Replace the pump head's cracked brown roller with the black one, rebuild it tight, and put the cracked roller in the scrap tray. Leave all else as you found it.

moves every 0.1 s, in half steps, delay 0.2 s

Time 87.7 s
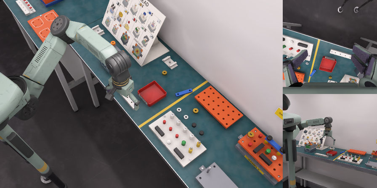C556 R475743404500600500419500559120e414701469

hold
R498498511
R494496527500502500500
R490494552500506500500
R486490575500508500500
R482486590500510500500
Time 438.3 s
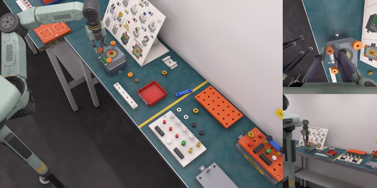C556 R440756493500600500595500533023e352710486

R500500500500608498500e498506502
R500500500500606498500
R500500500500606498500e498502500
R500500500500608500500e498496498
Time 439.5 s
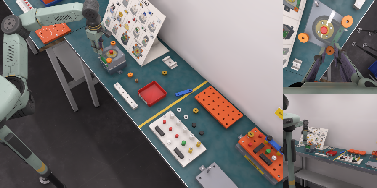C556 R440756493500600500447500415023e352714487

R500500498500608500500
R500500498498610500500e500506502
R500500498500608500500e500494498
R500500498500608500500
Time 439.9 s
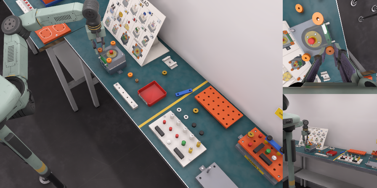C556 R440756493500600500402500481023e352715487

R500500498500606500500e502498500
R500500498500608500500e500492498
R500500498500598500500
R500500498500562500500
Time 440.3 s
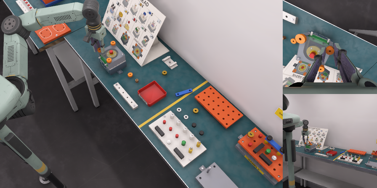C556 R441756493500600500419500559023e352715487

R500500498500522500500
hold
hold
R500500498500500502510
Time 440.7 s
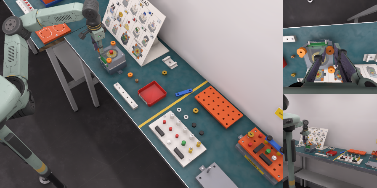C556 R441756493500600500447500585023e353716488

R500500498500500502509
R498500498500498500500
hold
R500500500500492500500
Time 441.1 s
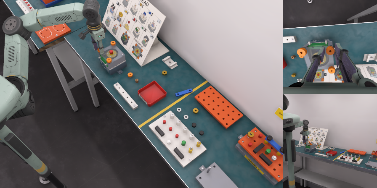C556 R441756493500600500447500585032e353716488

R502500500500454500500
R500500500500414500500
R500500502500396500500
R500500502500394500500
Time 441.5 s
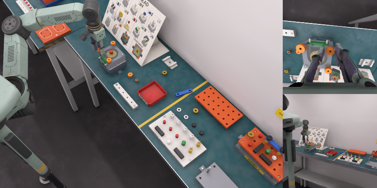C556 R441756493500600500428500569032e352715487

R500500500500392500500
R500500500500392500500
R500500500500394500500
R500500500500394500500e497490496
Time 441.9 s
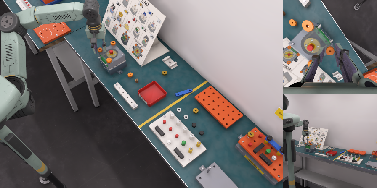C556 R441757493500600500400500495032e352709485

R500498500500394500500e498500500
R500500500500392498500e498508502
R500500500500394500500
R500500500500394500500e500504502
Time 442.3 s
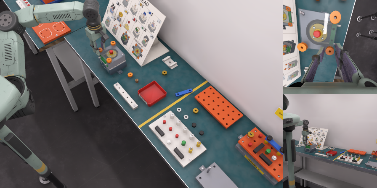C556 R441756493500600500436500423032e351705484

R500498500500394500500
R500502500500392500500e500500500
R500500500500394500500e500504502
R500500500500392500500e500500500
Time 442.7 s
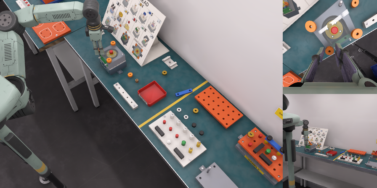C556 R440756493500600500512500401032e351705484

R500500500500392500500e500502500
R500500500500394500500e500502500
R500500500500392500500e500504502
R500500500500394500500e500494498
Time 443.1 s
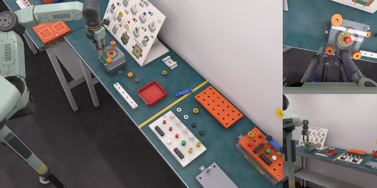C556 R440756493500600500581500441032e351706484

R500500500500392500500e500504502
R500500500500394500500e500500500
R500500500500394500500e502500500
R500500500500390500500e502500500
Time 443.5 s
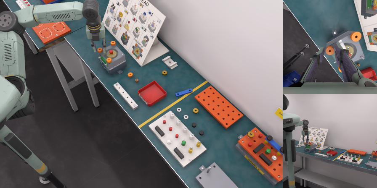C556 R441756493500600500598500518032e351706484

R500500500500392500500
R500500500498400500500
R500498500500438500500
R500500500500480500500
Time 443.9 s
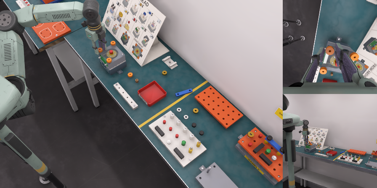C556 R441757493500600500554500584032e351704483

hold
hold
R500500500500500500482
hold
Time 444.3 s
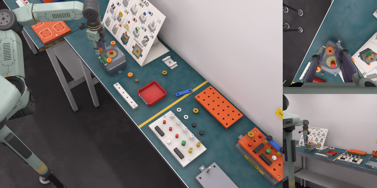C556 R441756493500600500538500593032e351701482

hold
hold
hold
hold
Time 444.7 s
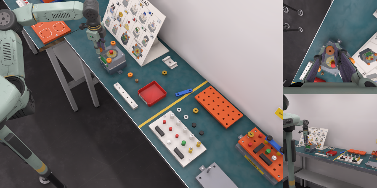C556 R441756493500600500538500593024e351701482

R500500500500508500500
R500500500500546500500e500522510
R500500500500586500500
R500500500500604500500
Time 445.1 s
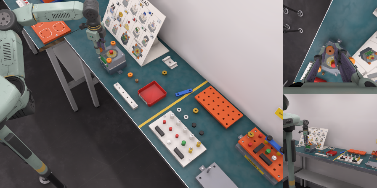C556 R441757493500600500544500590023e351701482

R500500500500608500500
R500500500500606500500
R500500500500610500500
R500500500500608500500
